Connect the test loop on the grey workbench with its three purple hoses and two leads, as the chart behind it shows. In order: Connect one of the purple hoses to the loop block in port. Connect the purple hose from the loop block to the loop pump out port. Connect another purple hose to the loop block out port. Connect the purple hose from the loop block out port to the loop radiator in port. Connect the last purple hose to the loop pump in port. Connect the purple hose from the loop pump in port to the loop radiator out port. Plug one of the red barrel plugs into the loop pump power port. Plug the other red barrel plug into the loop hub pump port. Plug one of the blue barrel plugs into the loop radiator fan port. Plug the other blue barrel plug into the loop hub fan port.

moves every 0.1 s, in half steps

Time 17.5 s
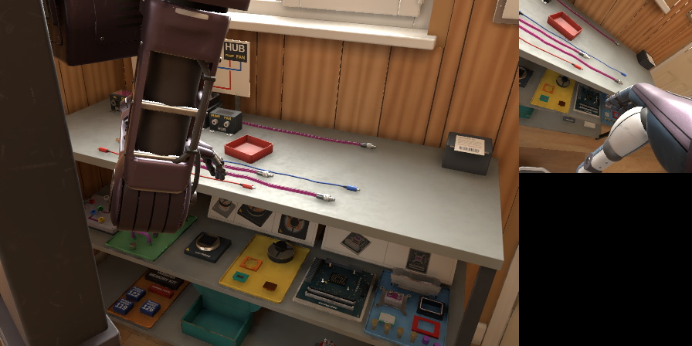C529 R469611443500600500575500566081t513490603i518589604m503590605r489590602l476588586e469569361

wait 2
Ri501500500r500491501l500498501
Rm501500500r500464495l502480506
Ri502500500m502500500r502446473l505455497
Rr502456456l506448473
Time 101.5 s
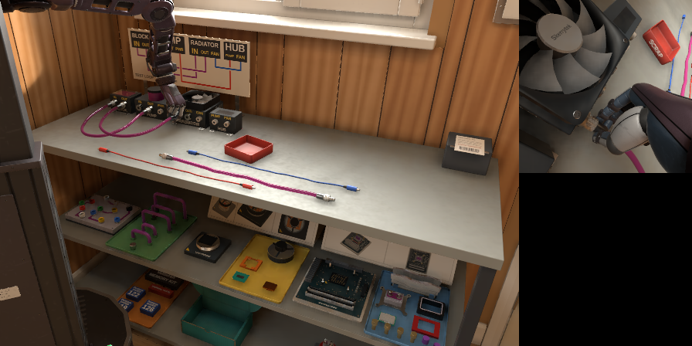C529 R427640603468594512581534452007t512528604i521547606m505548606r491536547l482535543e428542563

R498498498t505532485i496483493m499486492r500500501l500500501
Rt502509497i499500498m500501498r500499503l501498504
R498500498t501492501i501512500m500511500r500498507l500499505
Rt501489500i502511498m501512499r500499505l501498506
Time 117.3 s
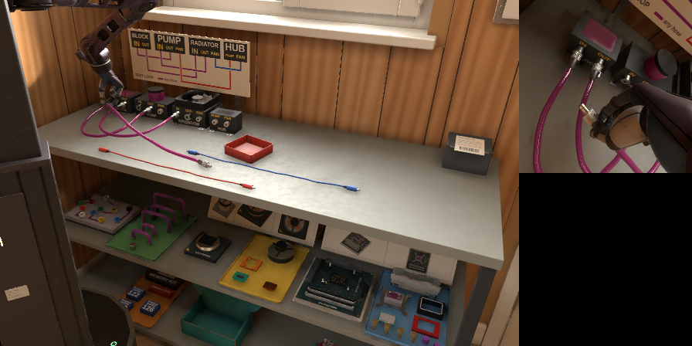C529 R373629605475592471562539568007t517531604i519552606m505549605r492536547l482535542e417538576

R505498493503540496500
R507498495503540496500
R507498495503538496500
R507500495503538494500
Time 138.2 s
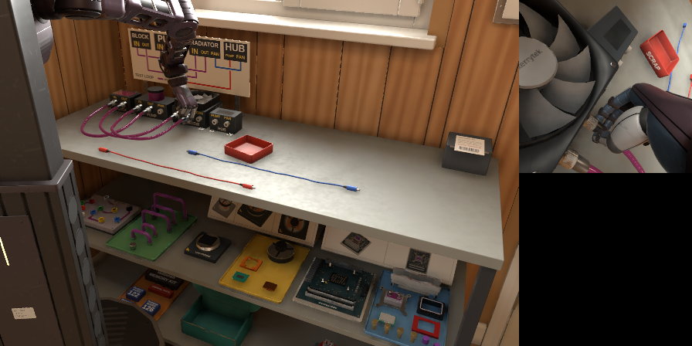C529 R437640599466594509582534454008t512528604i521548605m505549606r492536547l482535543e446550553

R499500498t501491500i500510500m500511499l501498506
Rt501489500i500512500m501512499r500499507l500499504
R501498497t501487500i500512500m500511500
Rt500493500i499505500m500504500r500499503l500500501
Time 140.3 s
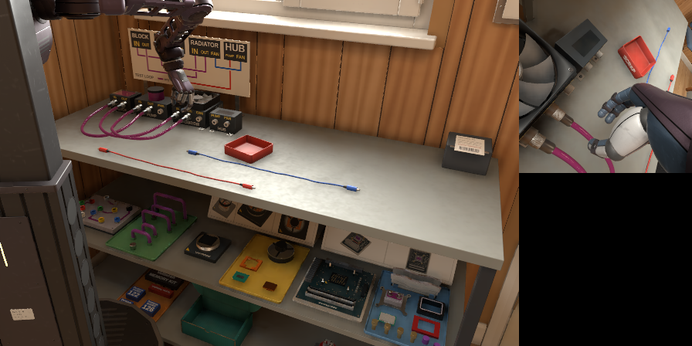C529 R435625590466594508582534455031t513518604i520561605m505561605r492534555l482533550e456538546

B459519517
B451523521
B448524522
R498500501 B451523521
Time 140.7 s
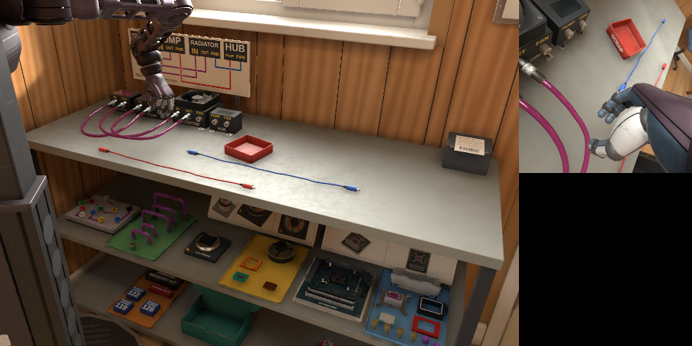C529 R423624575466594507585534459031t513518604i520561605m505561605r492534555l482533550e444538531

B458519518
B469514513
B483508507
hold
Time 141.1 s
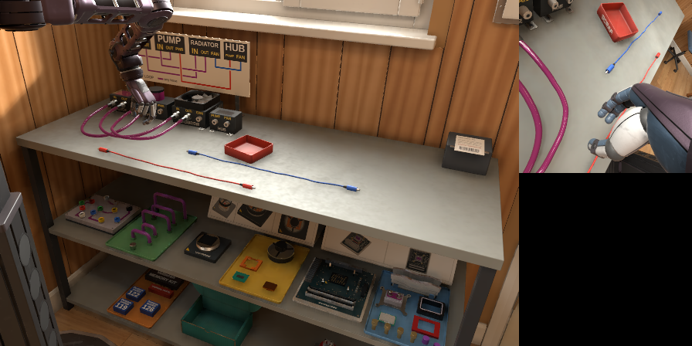C529 R412624561465594506586534463031t513518604i520561605m505561605r492534555l482533550e437538520

hold
hold
hold
hold
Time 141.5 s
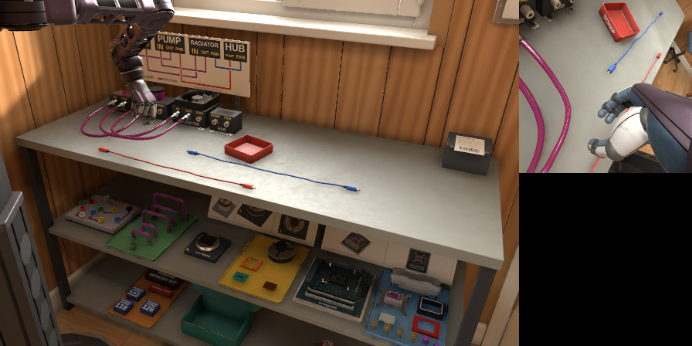C529 R412625562465594505586534463031t513518604i520561605m505561605r492534555l482533550e437538520

hold
hold
hold
R495498498499494498500
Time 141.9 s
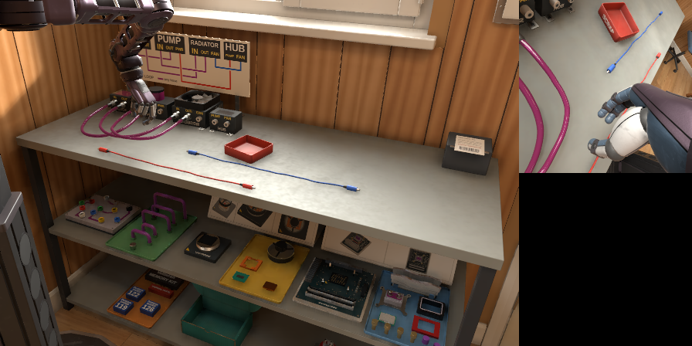C529 R412625561465594505587534463031t513518604i520561605m505561605r492534555l482533550e436538520

R490496496500488496500
R484496493500478496500
R480496493500470494500
R478496494501464491500
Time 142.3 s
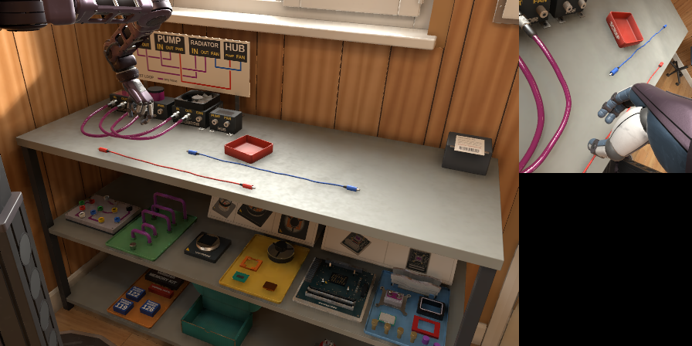C529 R409624560468595500592531476031t513518604i520561605m505561605r492534555l482533550e435538521

R475494493501462491500
R475496491501464491500
R475496493501464491500
R474498493503462492500
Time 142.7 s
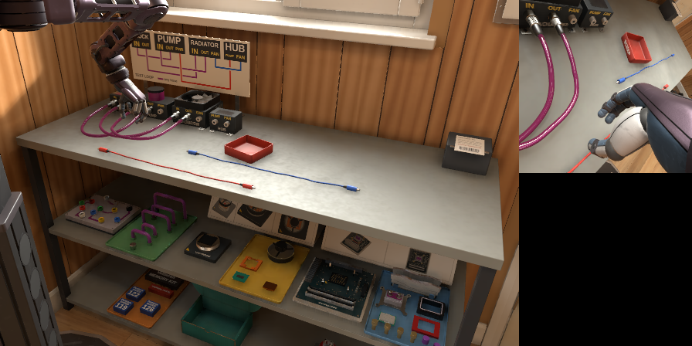C529 R405624559474596494597526497031t513518604i520561605m505561605r492534555l482533550e433537523

R474498493503462492500
R475500491503464492500
R477502490503464492500
R475506491505462491500
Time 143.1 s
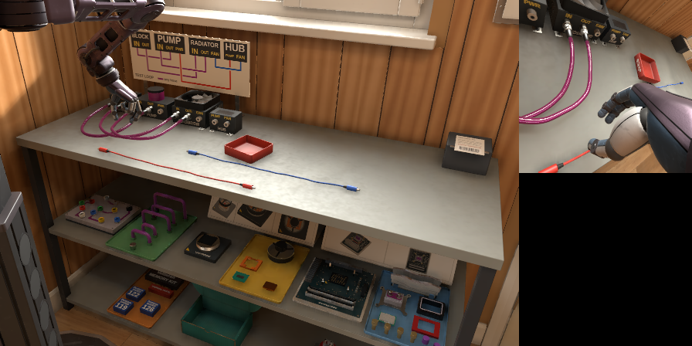C529 R400624557482598490594520527031t513518604i520561605m505561605r492534555l482533550e430536524

R474508489506462493500
R474508489506464493500
R475508491506464493500e484496509
R475510491506462493500
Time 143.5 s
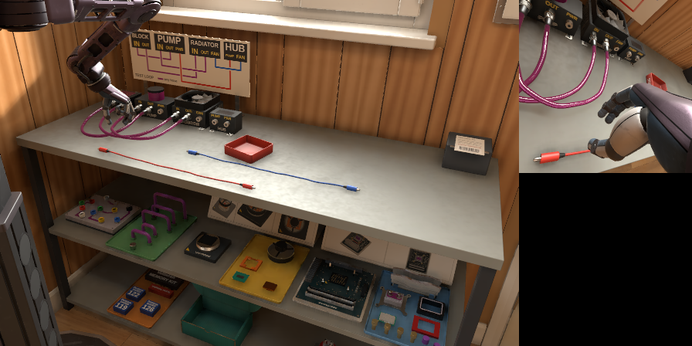C529 R396625556489599490586514548031t513518604i520561605m505561605r492534555l482533550e427536526

R475512491507462495500
R477516490507464495500
R477516490509464494500
R476518488509462496500
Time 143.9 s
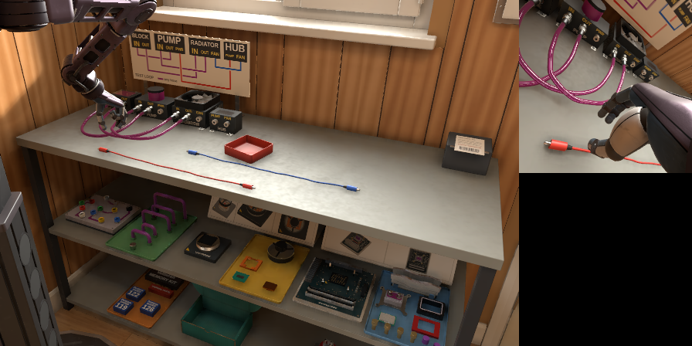C529 R391629554496600493569507572031t513518604i520561605m505561605r492534555l482533550e424538527

R476518488507464497500
R477516490507466497500
R479514491507468497500
R484512493506474498500
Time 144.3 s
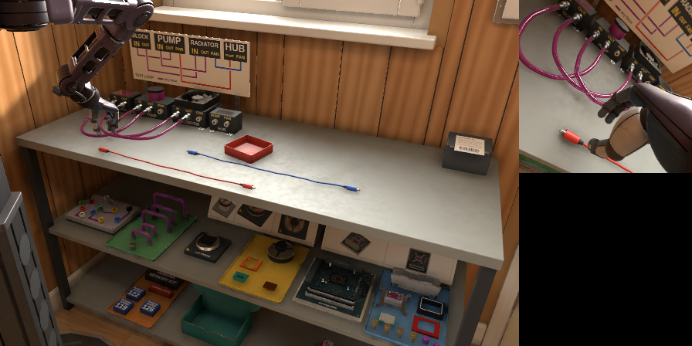C529 R387632553500600498549502587031t513518604i520561605m505561605r492534555l482533550e423540527

R489508494504484500500
R492504497503492501500
hold
hold
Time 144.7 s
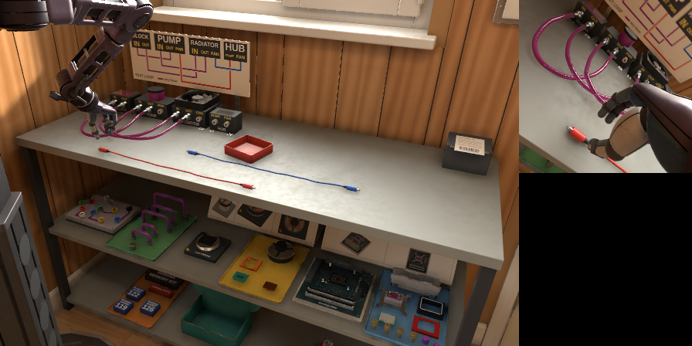C529 R385634552500600500542500591031t513518604i520561605m505561605r492534555l482533550e422541527

hold
R496516500t500503500i500498500m500499500
R492534501t500511498i499495499m500495499r500501498l500500499
R489548500t500503500i500498500m500498500r500501500l500499500
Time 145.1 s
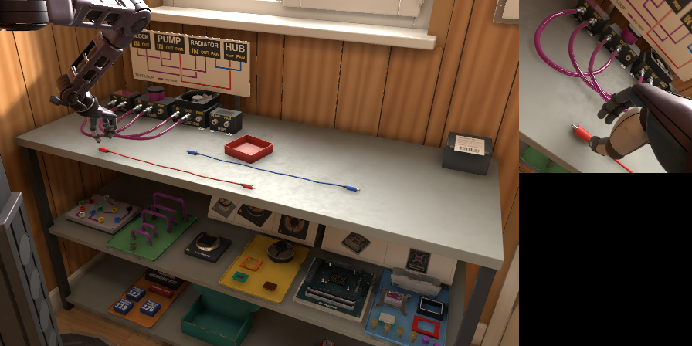C529 R385638553500600500542500591022t513523603i520558605m505558605r492534555l482533549e421544528

R489550500t501511498i499494499m500494499r500500498l500500498
R493544499502502499500t500500501i500497500m500496500r500500501l500500501
R496532500t499501501i500496500
R499516498t499499502i501498501m500497501
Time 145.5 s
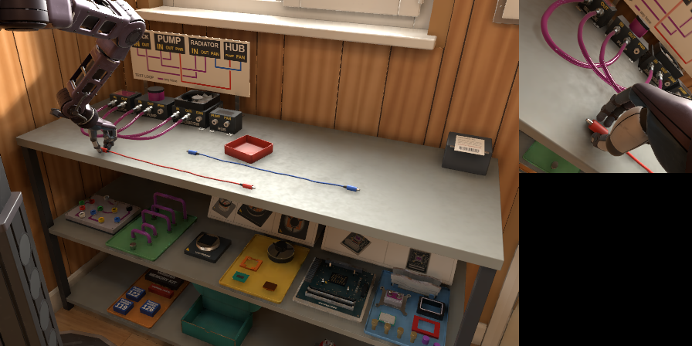C529 R383646553500600500543500590016t513526604i520554605m505554605r492534555l482533550e417551527

R499506498t499502501i500497501m500496501
Rt500504500i500496500m500496500
Rt500506500i500494500m500495500
Rt500506500i500494500m500495500
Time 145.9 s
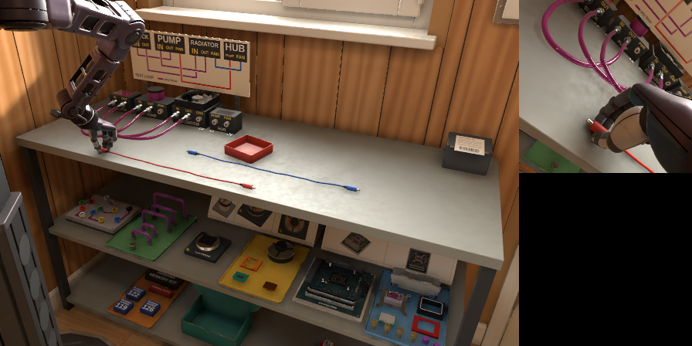C529 R383646553500600500543500590010t513527605i520550606m505550606r492534555l482533550e417551527

Rt500503499i500499500m500499500
Rt501515494i499494497m500495496r500500499l500500499
Rt503525489i498489495m499490494r500500497l500500498
Rt504531485i497486494m499487493l501500498
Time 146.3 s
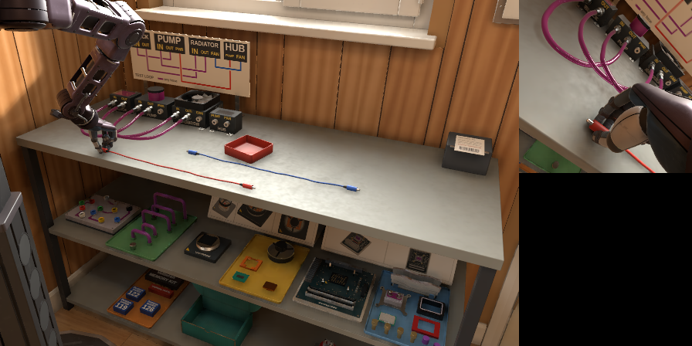C529 R383647553500600500543500590008t513529604i521549605m505549605r492534554l482533549e417551527

Rt504529486i497486494l501500498
Rm500486493r500500498l501500498
R499490498r500500498
R499474498r500500498l500500498
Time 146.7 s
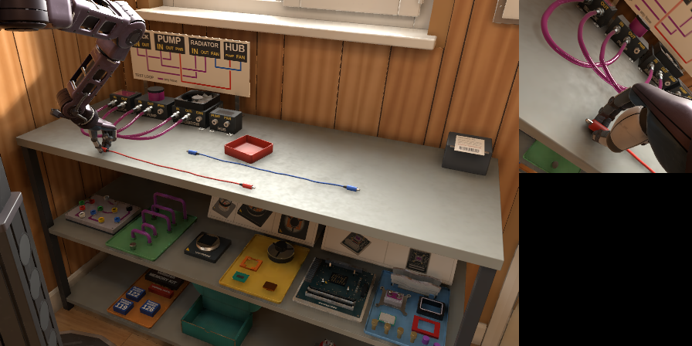C529 R383646553500600500543500590007t513529604i521548605m509549605r492534551l483533547e417551527

R498450501
R498430501498500501500r500500498l500500498
R501430502489500505500
R505444507478502509500e538452493
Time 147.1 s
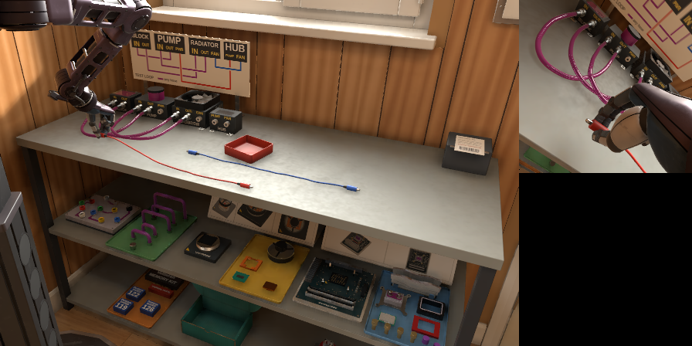C529 R384634553499600498543503590007t513530604i521548605m509549605r492534550l482533545e421542528

R505466513468504513500r500501498l500501498e540472486
R504480516466506516500e533486486
R505490517466508518500e527498487
R508494520470508516500e518504491
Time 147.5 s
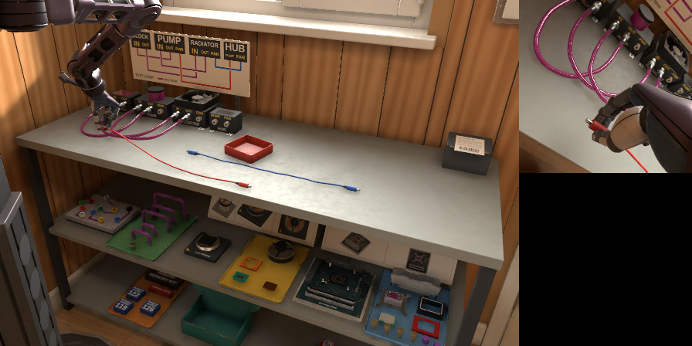C529 R384630555488596475545527585007t513530604i521548605m509549605r492535548l482534543e428539525

R509494522476508514500t505528486m495485492r499501499l500501500e512500493
R508498519483508511500
R505498513491508506500
R502498506
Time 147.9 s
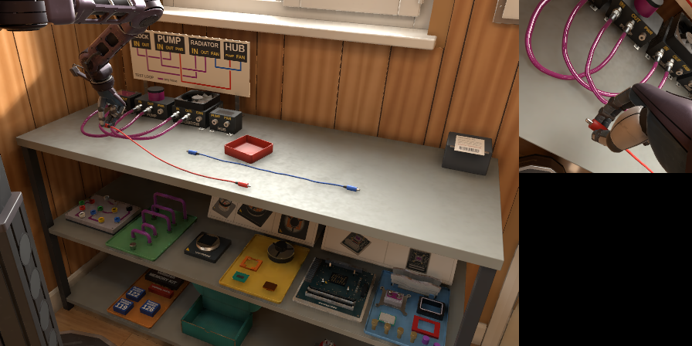C529 R386629559478591464547542578007t514530604i521548605m508549605r491536547l482535543e429539524

hold
hold
hold
B501500500
B508497502
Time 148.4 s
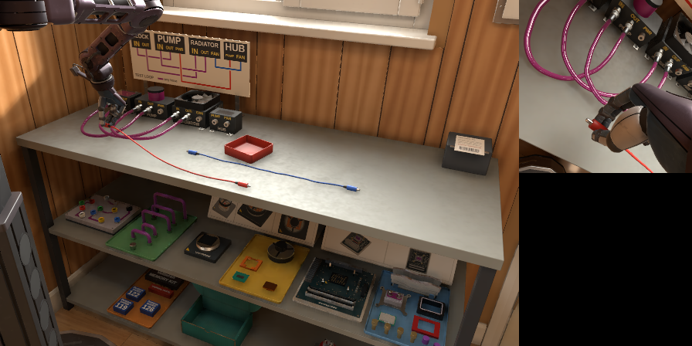C529 R386629560479591464547542578007t514530604i521548605m508549605r491536547l482535543e429539525

B521493506
B536488510
B548485512
B554483514
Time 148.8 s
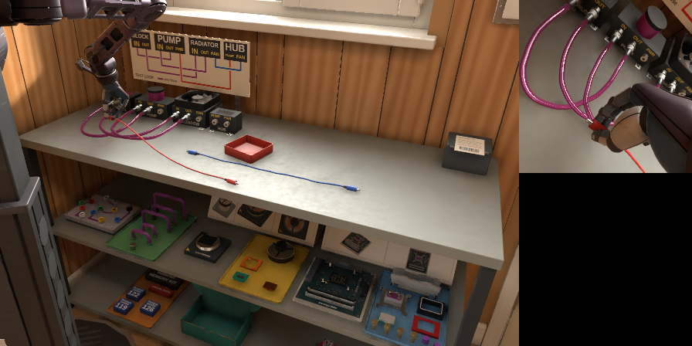C529 R384629577480591464545542579007t514530604i521548605m508549605r491536547l482535543e429539540

R497502503498500501500 B554483514
B549484513
B539487511
B525492507
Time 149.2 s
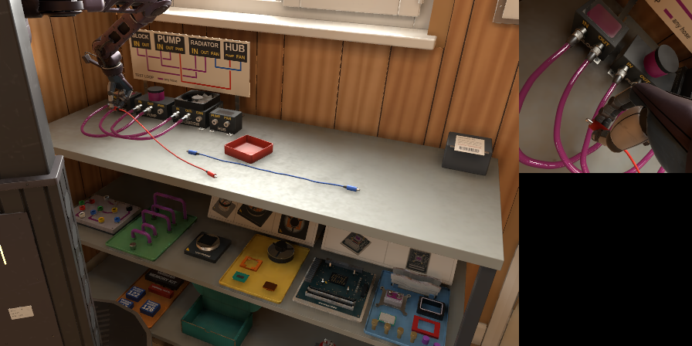C529 R381629599481590462542543580007t514530604i521548605m508549605r491536547l482535543e427539564

Rt505528486m496484491r500501500
hold
Rm497485492
Rm500489495
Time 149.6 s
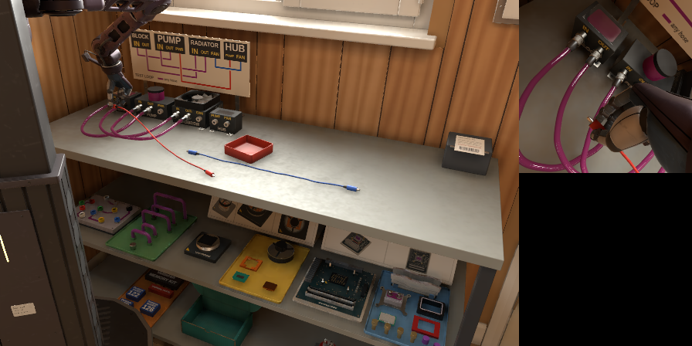C529 R381628598481591463542542581007t516529604i520549605m505547604r491536547l482535543e427539567

hold
hold
hold
hold
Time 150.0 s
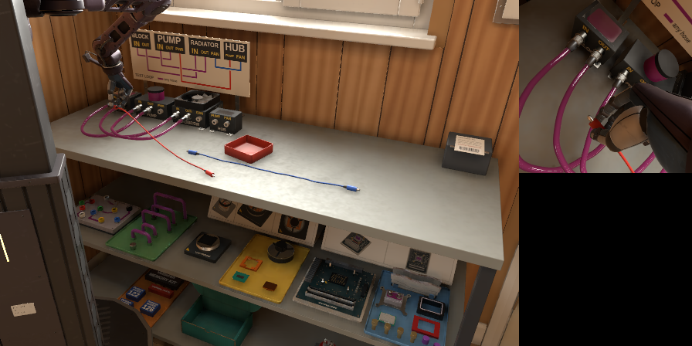C529 R381629599481591462542542580006t516530604i521550606m503547605r491536547l482535543e426539567

Rt501528487i497484493m502491495
hold
hold
Rt500527487m499488494
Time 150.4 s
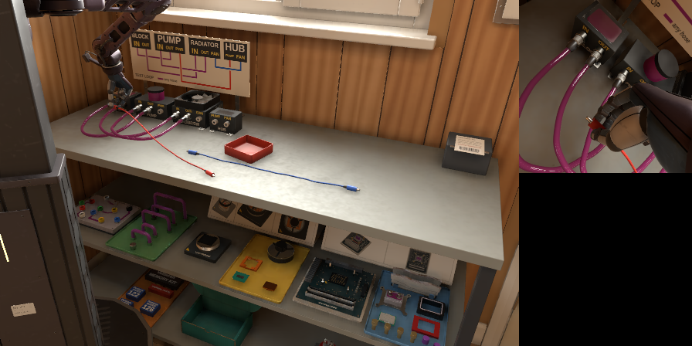C529 R381629599481591462542542581007t515530604i523549605m506549605r491536547l482535543e426539567

hold
hold
hold
R499498498500506500500
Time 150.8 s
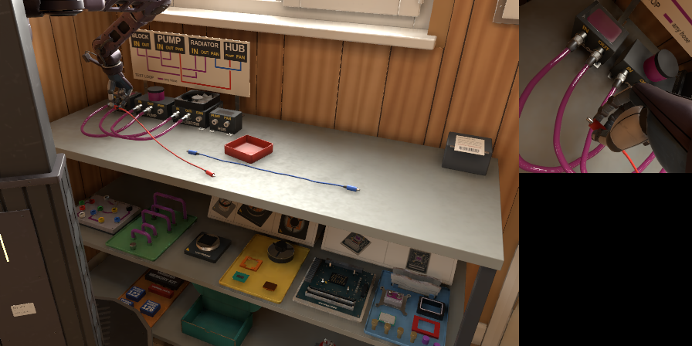C529 R381629599481591462542542581007t514530604i522549605m503549605r491536547l482535543e426539567

R499498498500514500500
R501500497500524500500
R501500497500532500500
R502498499502536499500
